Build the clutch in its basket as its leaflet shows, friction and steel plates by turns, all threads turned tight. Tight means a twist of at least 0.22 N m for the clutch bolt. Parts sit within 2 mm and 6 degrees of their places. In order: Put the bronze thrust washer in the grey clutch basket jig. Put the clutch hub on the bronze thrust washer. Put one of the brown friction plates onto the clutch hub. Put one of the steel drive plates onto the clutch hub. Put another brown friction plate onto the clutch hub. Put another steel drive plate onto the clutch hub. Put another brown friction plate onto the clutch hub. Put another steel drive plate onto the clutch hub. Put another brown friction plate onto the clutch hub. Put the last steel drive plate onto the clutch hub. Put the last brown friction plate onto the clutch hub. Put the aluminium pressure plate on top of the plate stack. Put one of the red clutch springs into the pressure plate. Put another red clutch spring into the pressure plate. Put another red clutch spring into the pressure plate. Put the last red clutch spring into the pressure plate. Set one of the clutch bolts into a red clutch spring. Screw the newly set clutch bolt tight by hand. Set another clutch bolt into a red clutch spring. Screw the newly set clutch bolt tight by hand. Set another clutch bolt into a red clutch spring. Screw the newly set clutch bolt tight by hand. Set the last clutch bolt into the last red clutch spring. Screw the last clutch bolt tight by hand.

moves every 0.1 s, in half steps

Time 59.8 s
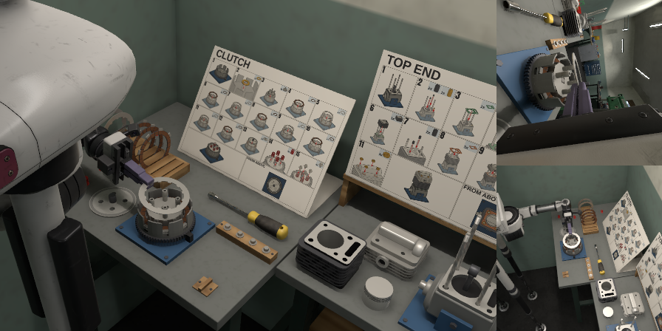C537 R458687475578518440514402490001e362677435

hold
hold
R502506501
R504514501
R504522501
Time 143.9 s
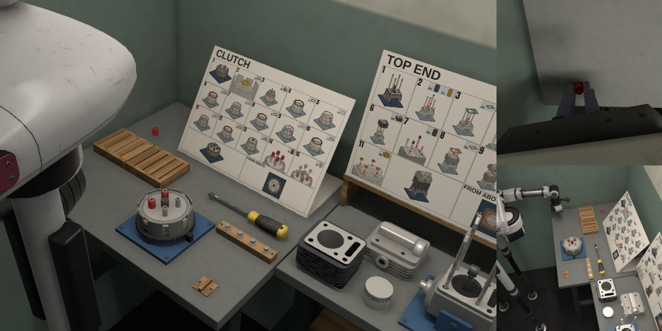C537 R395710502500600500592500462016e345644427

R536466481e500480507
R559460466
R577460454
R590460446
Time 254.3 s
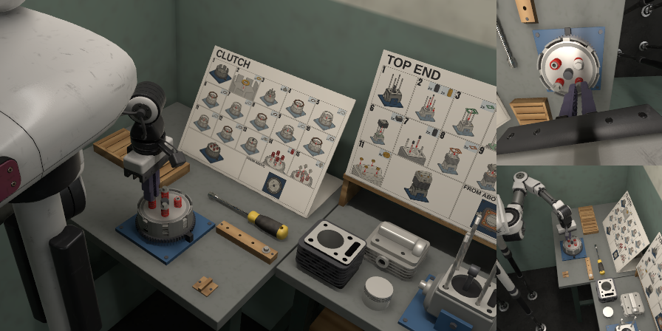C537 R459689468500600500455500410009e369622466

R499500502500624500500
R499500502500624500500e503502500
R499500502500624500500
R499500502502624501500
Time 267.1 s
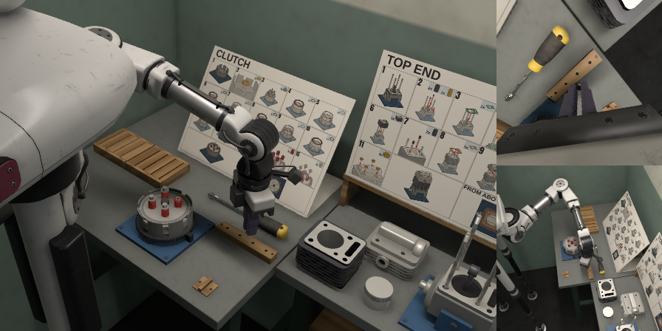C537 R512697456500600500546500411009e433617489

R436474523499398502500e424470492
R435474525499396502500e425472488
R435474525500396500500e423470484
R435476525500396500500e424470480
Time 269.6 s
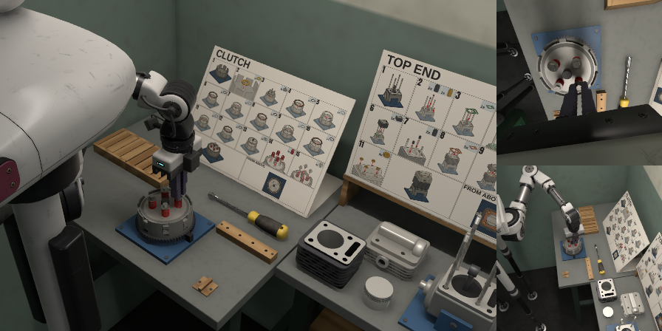C537 R474688470500600501550500586009e387606475

R499506502500548500500e497508500
R499506502500598500500
R499506502500624500500e495522504
R500506503500624500500
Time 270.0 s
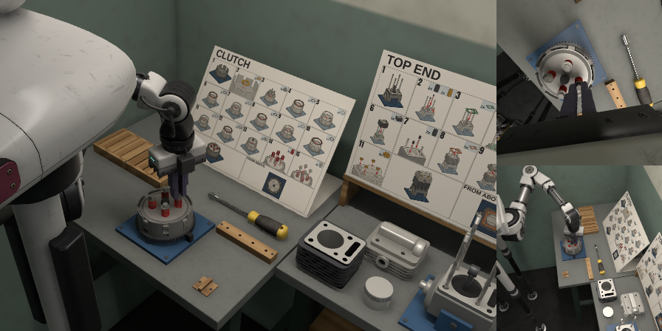C537 R474688470500600500587499549009e386609475

R500506503500624500500e498516503
R500506503500626500500
R500506503500626500500
R500506503502626501500e499520504
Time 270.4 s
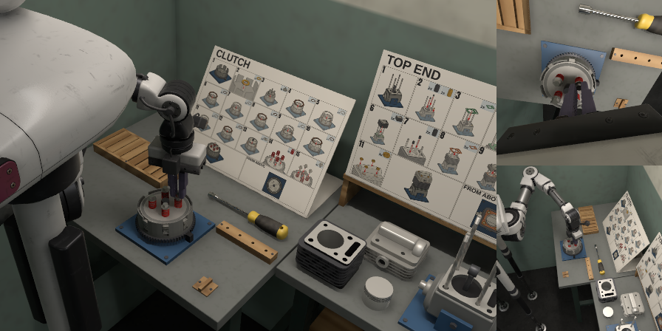C537 R474688470500600500597500475009e385613476

R500506503502626501500
R500506503500626500500e500514503
R500506503500626500500
R500506503500626500500e500514503
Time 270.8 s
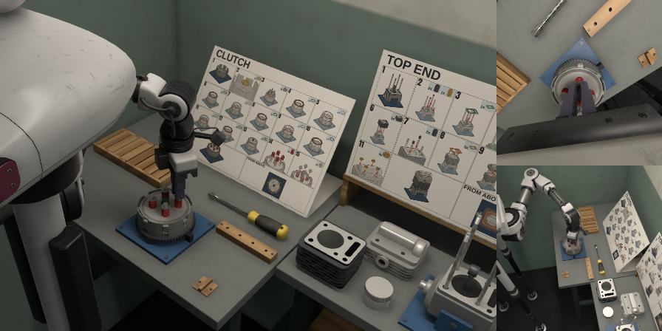C537 R474688470500600500543500410009e385616476

R500506503500626500500
R502506501500626500500e500514503
R502506501501626498500
R500506500501626498500e496510499
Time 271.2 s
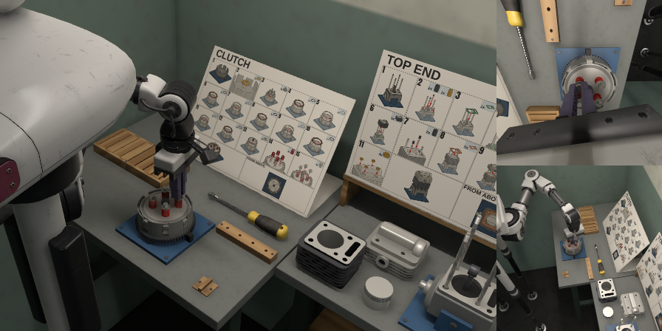C537 R474688470500600500459500409009e384618477

R499506502500626500500
R499506502502626501500
R502506501500626500500e500516503
R500506500500626500500
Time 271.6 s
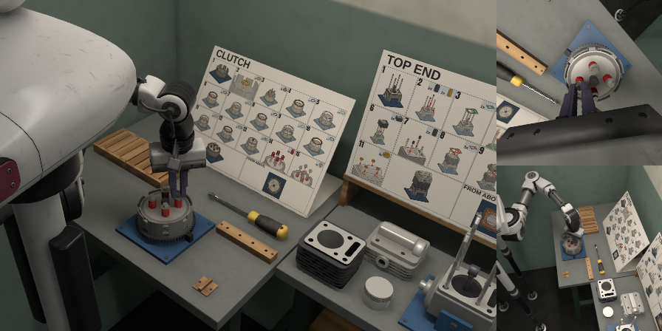C537 R474688470500600500401500484009e384621477

R500506500500626500500e500508500
R500506500500626500500
R499506502500626500500e500510500
R499506502500618500510
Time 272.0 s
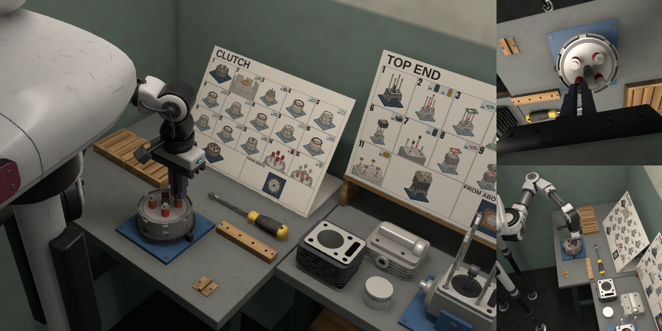C537 R474688470501600500418500557009e384623477

R499506502502578501507
hold
hold
hold
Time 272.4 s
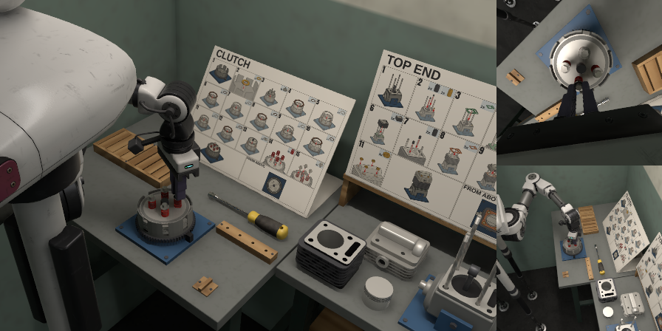C537 R474689471500600501450499587018e384624477

R500502500
R500500500500492500500
R500498500500452500500e503492500
R500498500500408500500
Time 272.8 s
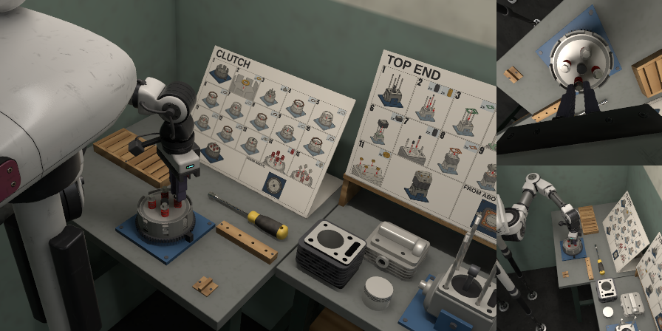C537 R474689471500600501440500580016e384624477

R500498500500382500500e503486500
R500500500500376500500
R500500500500376500500e498484499
R500500500501376498500
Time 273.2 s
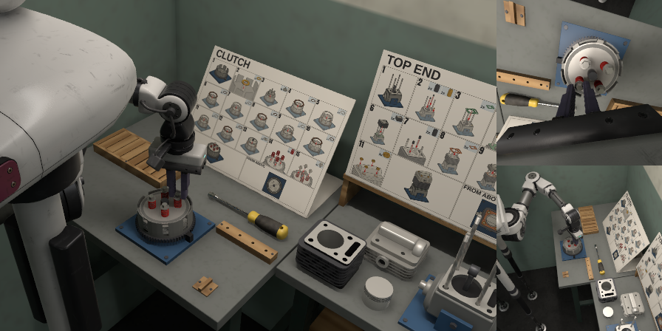C537 R474689471500600500400500509016e384621477

R500500500501376498500
R500500500500376500500e503490500
R500500500500376500500
R500500500500374500500e501482498
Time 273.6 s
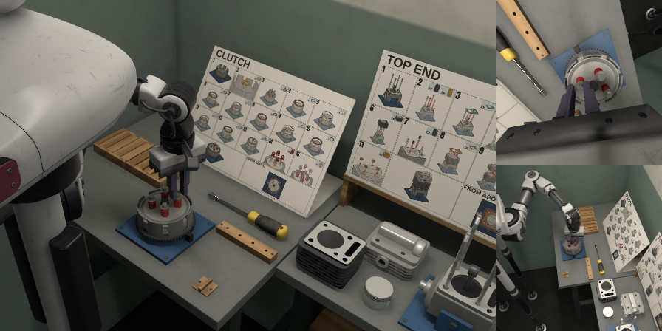C537 R474689471500600501429500429016e384619477

R501500498500374500500
R500500500500376500500e501484498
R500500500500376500500
R500500500501376498500e498482496
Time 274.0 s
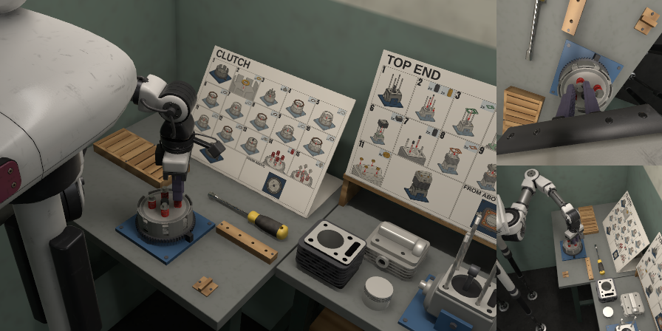C537 R474689471500600500498500400016e385616476

R500500500501376498500
R498500499500376500500e502482497
R500500500500376500500
R500500500500376500500e504482498
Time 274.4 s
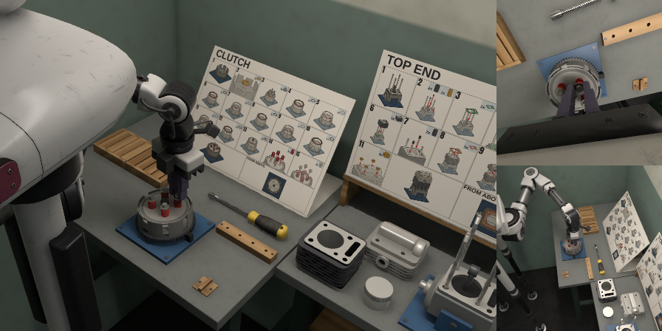C537 R474689470500600501582500443016e385613476

R500500500500376500500
R500500500500374500500e504482498
R500500500501376498500e503480495
R500500500501376498500
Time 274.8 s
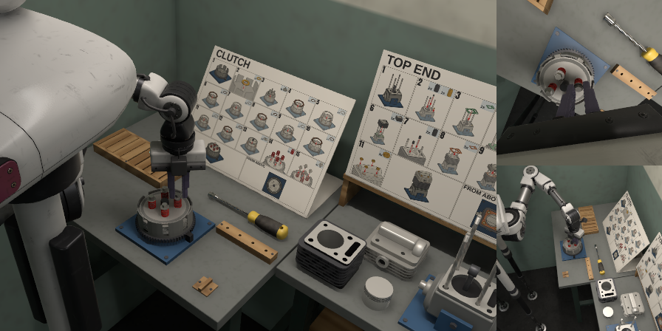C537 R474689471500600501596500526016e386609475

R500500500500376500500e502480497
R500500500498382499484
R500500500500424500500
R500500500500468500500
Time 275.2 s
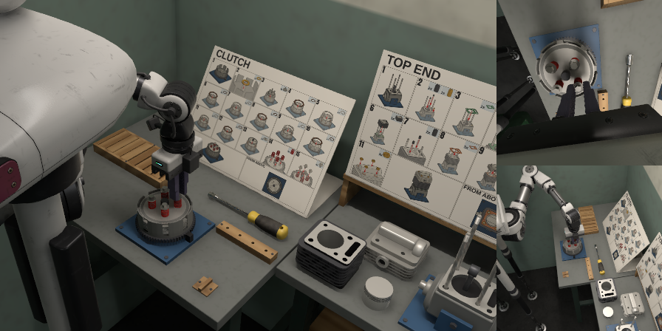C537 R474689471500600500552500585016e387606475

hold
hold
hold
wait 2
R500500500501550498500e498502499
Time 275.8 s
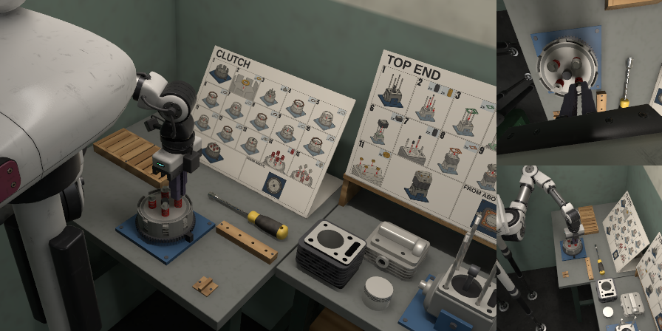C537 R474689470500600500550500587009e387606475

R500500500500598500500
R500500500500622500500e493516503
R502500501500624500500
R502500501500624500500e498516503
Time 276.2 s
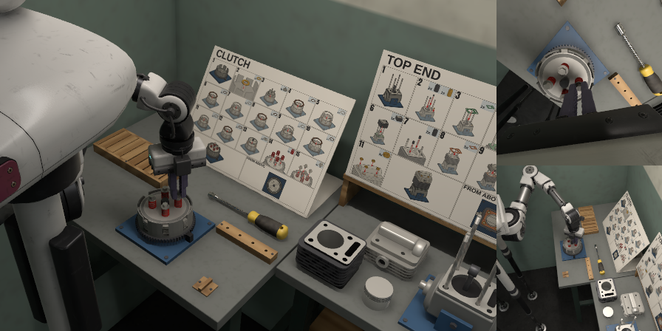C537 R474689470500600500596500528009e386609475

R500500503500624500500
R500500503500624500500e498518503
R500500503500624500500
R502500501502626501500e499514504
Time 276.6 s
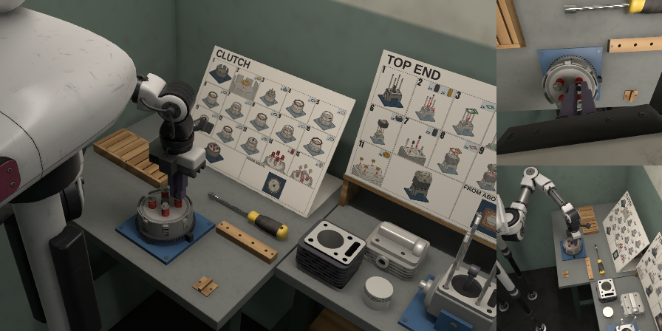C537 R474689470500600500589500455009e385613476

R502500501503626500500
R502500501501624498500e497512500
R502500501500624500500
R502500501500624500500e503510502
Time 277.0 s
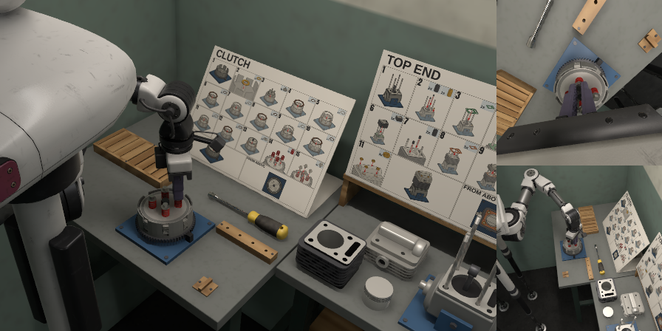C537 R473689470500600500512500401009e384616476

R502500501500624500500
R502500501501624498500e500508500
R502500501501626498500
R502500501501626498500
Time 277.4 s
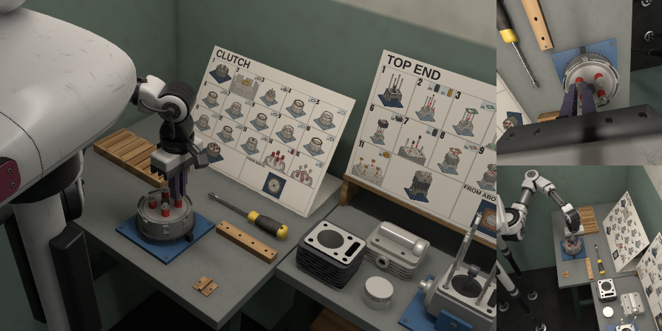C537 R474689470500600500431500427009e384619477

R502500501500624500500e499510502
R502500501500624500500
R502500501500624500500e499506502
R502500501501624498500
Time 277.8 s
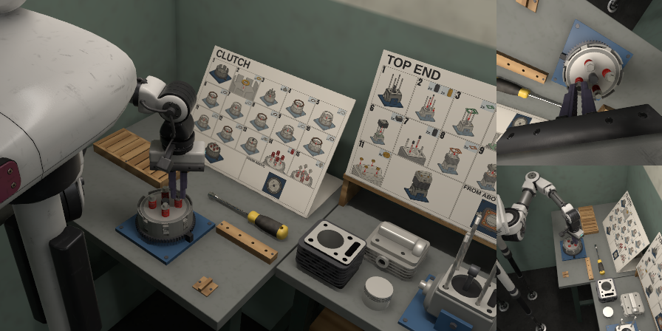C537 R474689470500600500400500495009e384621477

R502500501501624498500e500508500
R500502500501624498500
R500502500500618500510e497506500
R500500500500576500507
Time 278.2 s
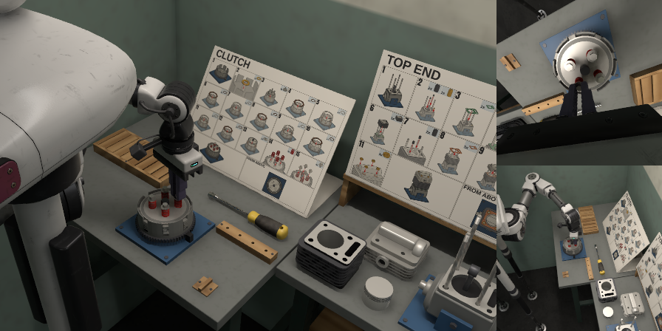C537 R474689470500600500439500579009e384624477

R502502501502532501500
hold
hold
hold
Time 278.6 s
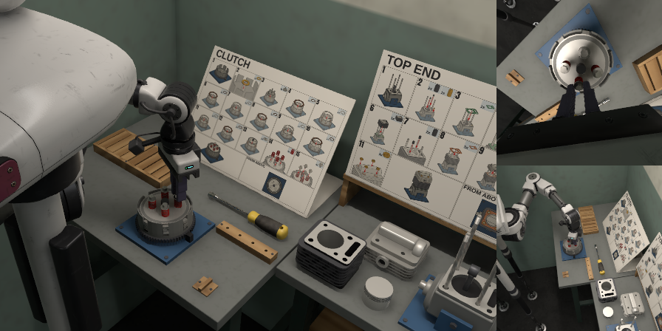C537 R474689470500600501451500587016e384623477

R498498499500492500500
R498498499500452500500
R500500500500406500500e500496500
R500500500500380500500e498488499
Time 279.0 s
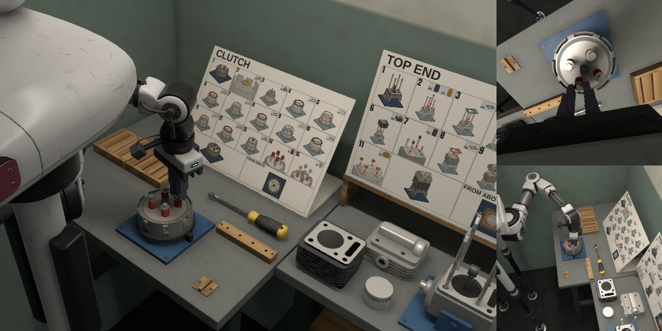C537 R474689470500600500426500567016e384623477

R500500500500376500500
R500500500501376498500
R500500500501376498500e501490498
R500500500500376500500
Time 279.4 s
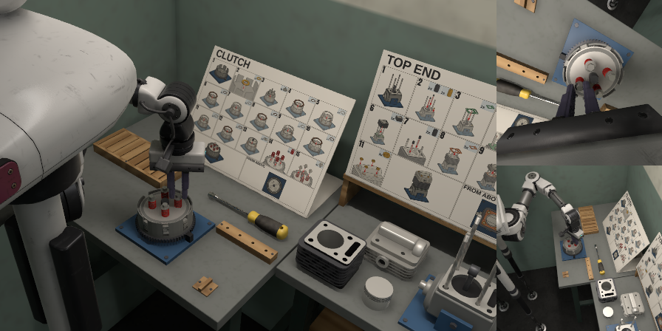C537 R474689470500600501400500498016e384621477

R500500500500376500500e503484500
R500500500500376500500
R500500500500376500500e501484498
R500500500500374500500
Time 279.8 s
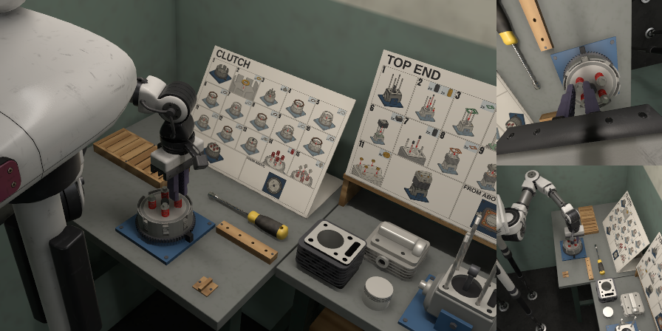C537 R474689470500600500446500416016e385619477

R500500500500374500500e501484498
R500500500501376498500
R500500500501376498500e498482496
R500500500500376500500
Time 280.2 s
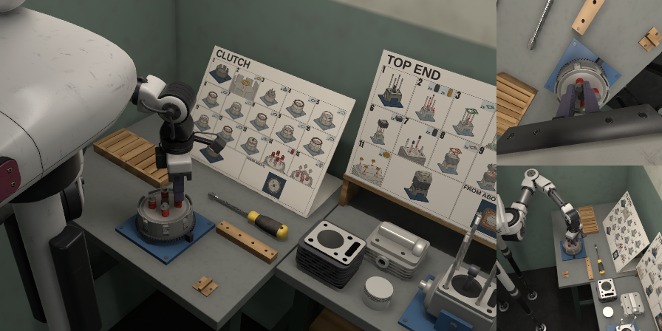C537 R474689470501600501530500405016e385616476

R500500500500376500500
R500500500500376500500e504484498
R500500500500376500500
R500500500500376500500e504482498
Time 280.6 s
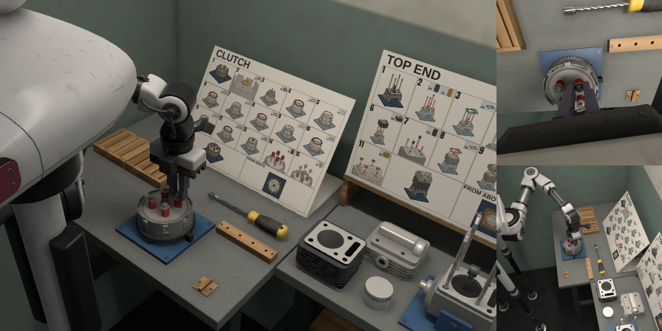C537 R474689470500600501592500462016e386612476

R500500500500376500500
R500500500501376498500e501480496
R500500500501374498500
R500500500500374500500e505478496
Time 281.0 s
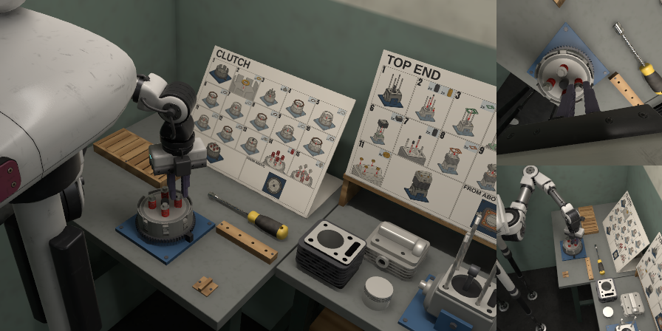C537 R474689470500600501589500546016e386609475

R500500500498384499484
R500500500500424500500
hold
hold
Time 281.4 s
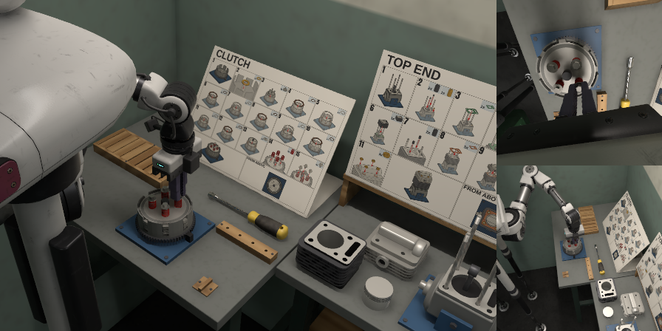C537 R474689470500600500550500586009e387607475

hold
hold
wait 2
R502500501501548498500e498500499
R502500501500596500500
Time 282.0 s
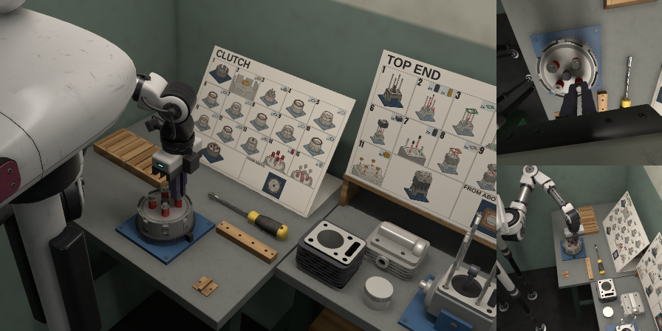C537 R474689470500600500559500580009e387607475

R502500501500622500500
R502500501500626500500e495520504
R502500501500626500500
R502500501500626500500e498516503
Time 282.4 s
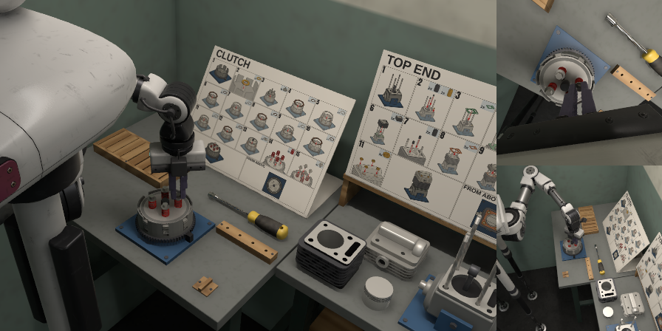C537 R474689470500600500598500518009e386611476

R500500503500626500500
R500500503500626500500e496516502
R500500503500626500500
R502500501500626500500e500514503
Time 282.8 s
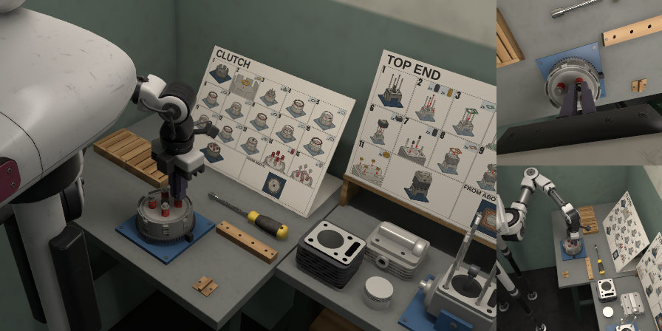C537 R474689470500600500570500428009e385614476

R502500501500626500500
R502500501501626498500e497510500
R502500501501626498500
R502500501501626498500e497512500
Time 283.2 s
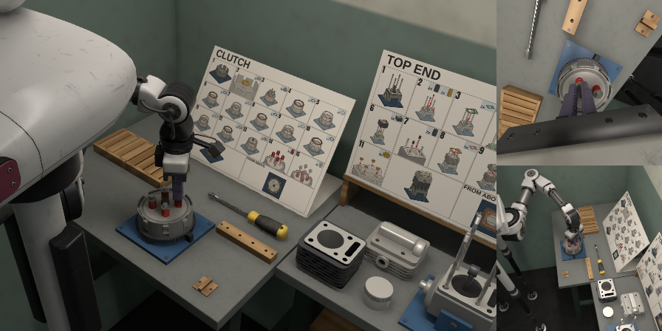C537 R474689470500600500501500400009e384617477

R502500501500626500500
R502500501500626500500e499510502
R502500501501626498500
R502500501501626498500e497508500
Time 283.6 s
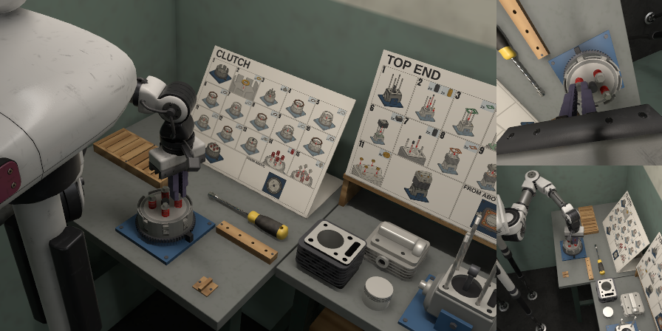C537 R474689470500600500417500444009e384620477

R502500501501626498500
R502500501500626500500e499506502
R502500501500626500500
R502500501501626498500e500510500
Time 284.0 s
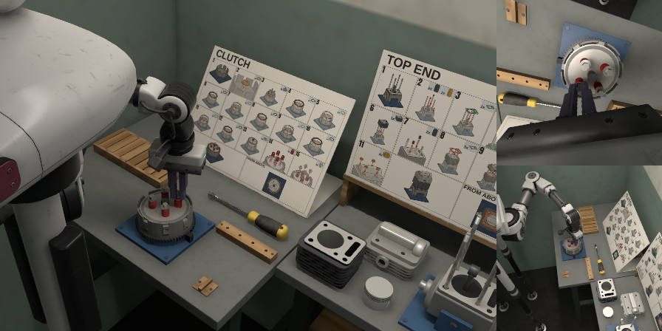C537 R474689470500600500404500527009e384622477

R502500501501626498500
R502500501501618498510e500508500
R502500501500578500507
hold
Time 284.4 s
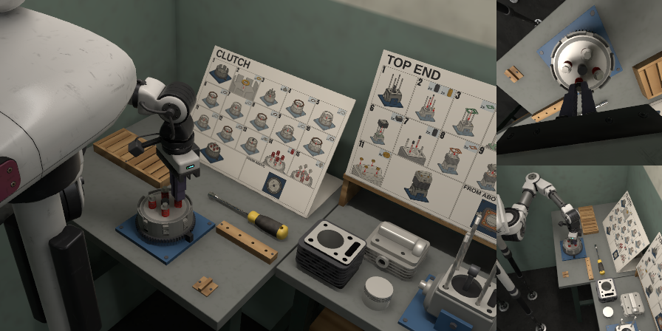C537 R474689470500600500445500584009e384624477

hold
R500500500501494498500
R500500500501452498500
R500498500500406500500e498490499
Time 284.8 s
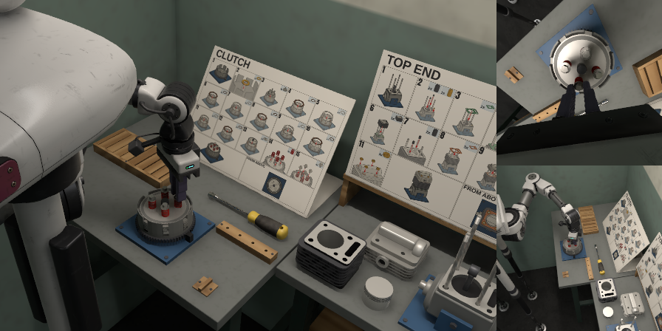C537 R474689470501600500440500580016e384624477

R500498500500382500500
R500500500500376500500e506486499
R500500500500376500500
R500500500500376500500e503486500
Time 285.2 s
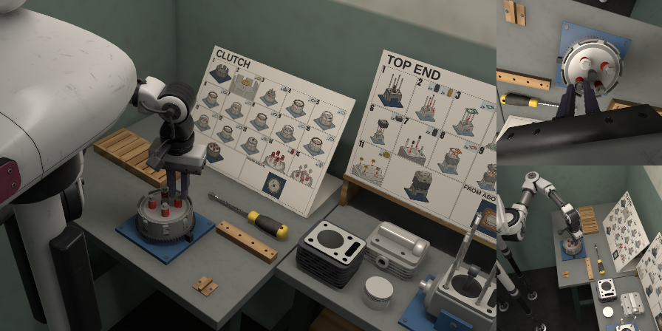C537 R474689471500600500400500508016e384621477

R500500500500376500500
R498500499500376500500e501486498
R500500500500376500500
R500500500500376500500e501484498
